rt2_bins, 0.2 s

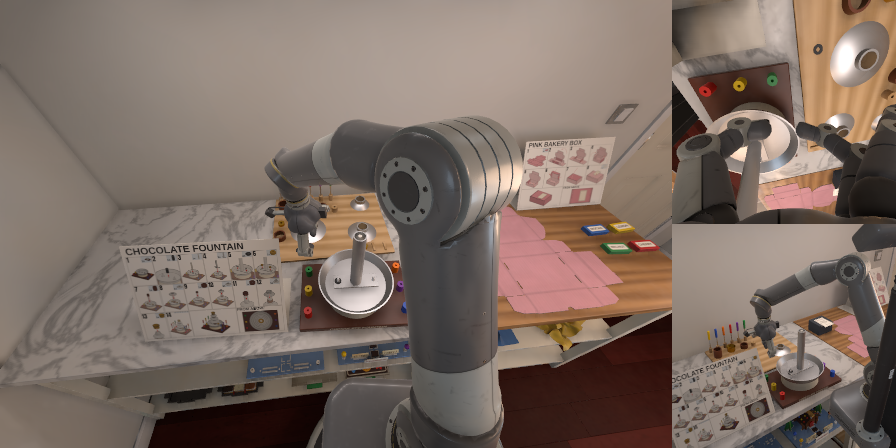R 527 256 190, 11 -11 -99, 99 -8 12, 29, tips 0 -28 158, 30 125 157, 0 25 160, -30 125 157. Base. Camera 21 160 782, 70 3 -71, 4 -100 0

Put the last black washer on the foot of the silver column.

0 139 135 124 132 132 94 205 128 128 128 128 128 128 128 128 128 128 128 128 128 128 128
